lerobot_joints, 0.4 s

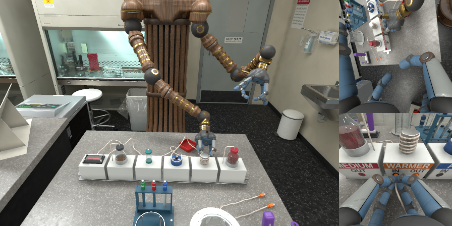R joints -21 55 -99 46 -1 -64 -114, 770 266 48, 87 1 -49, -34 -71 -61, 1, tips 0 -7 177, 9 2 178, 0 14 181, -13 -1 180. L joints 87 42 -60 116 66 -103 37, 584 509 342, 41 -30 -86, -82 -53 -20, 35, tips 0 27 163, 146 0 158, 0 -27 163, -146 0 157. Torso joints 491. Base. Camera 1658 65 812, -88 -1 -47, -3 100 2
{"right_j1.pos": -21.3, "right_j2.pos": 54.9, "right_j3.pos": -99.3, "right_j4.pos": 46.1, "right_j5.pos": -1.0, "right_j6.pos": -64.4, "right_j7.pos": -113.9, "right_grip.pos": 1, "right_thumb_x.pos": 0.0, "right_thumb_y.pos": -7.2, "right_thumb_z.pos": 176.6, "right_index_x.pos": 9.1, "right_index_y.pos": 1.6, "right_index_z.pos": 177.9, "right_middle_x.pos": 0.3, "right_middle_y.pos": 13.6, "right_middle_z.pos": 180.8, "right_ring_x.pos": -12.6, "right_ring_y.pos": -0.5, "right_ring_z.pos": 180.4, "left_j1.pos": 87.4, "left_j2.pos": 41.9, "left_j3.pos": -59.6, "left_j4.pos": 115.8, "left_j5.pos": 65.9, "left_j6.pos": -103.3, "left_j7.pos": 37.4, "left_grip.pos": 18, "left_thumb_x.pos": 0.0, "left_thumb_y.pos": 27.2, "left_thumb_z.pos": 163.2, "left_index_x.pos": 145.7, "left_index_y.pos": 0.0, "left_index_z.pos": 157.6, "left_middle_x.pos": 0.2, "left_middle_y.pos": -27.1, "left_middle_z.pos": 162.9, "left_ring_x.pos": -146.2, "left_ring_y.pos": 0.0, "left_ring_z.pos": 157.4, "t1.pos": 491.3, "forward.pos": 0.0, "left.pos": 0.0, "turn_left.pos": 0.0}

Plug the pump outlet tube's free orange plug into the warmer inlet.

{"right_j1.pos": -22.4, "right_j2.pos": 55.1, "right_j3.pos": -98.8, "right_j4.pos": 42.6, "right_j5.pos": -1.1, "right_j6.pos": -62.2, "right_j7.pos": -113.6, "right_grip.pos": 0, "right_thumb_x.pos": 0.0, "right_thumb_y.pos": 11.7, "right_thumb_z.pos": 163.6, "right_index_x.pos": -23.5, "right_index_y.pos": 0.0, "right_index_z.pos": 153.3, "right_middle_x.pos": 0.3, "right_middle_y.pos": -25.7, "right_middle_z.pos": 151.9, "right_ring_x.pos": 24.9, "right_ring_y.pos": -0.4, "right_ring_z.pos": 151.9, "left_j1.pos": 87.1, "left_j2.pos": 42.1, "left_j3.pos": -59.6, "left_j4.pos": 115.4, "left_j5.pos": 65.8, "left_j6.pos": -103.1, "left_j7.pos": 37.4, "left_grip.pos": 18, "left_thumb_x.pos": 0.0, "left_thumb_y.pos": 27.2, "left_thumb_z.pos": 163.2, "left_index_x.pos": 145.8, "left_index_y.pos": 0.0, "left_index_z.pos": 157.5, "left_middle_x.pos": 0.1, "left_middle_y.pos": -27.7, "left_middle_z.pos": 162.3, "left_ring_x.pos": -146.2, "left_ring_y.pos": 0.0, "left_ring_z.pos": 157.6, "t1.pos": 491.0, "forward.pos": 0.1, "left.pos": 0.0, "turn_left.pos": 0.0}
